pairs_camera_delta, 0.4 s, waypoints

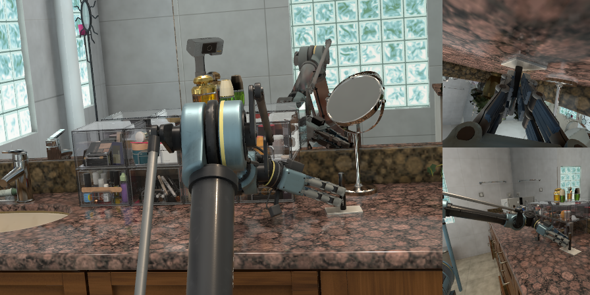R 275 115 1806, 90 30 31, -28 -14 95, 13. Camera 484, -8 -98 -17

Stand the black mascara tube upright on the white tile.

position x=+0 y=+2 z=+1 rotation rx=-0.4 ry=+0.0 rz=+0.4 grip=+32
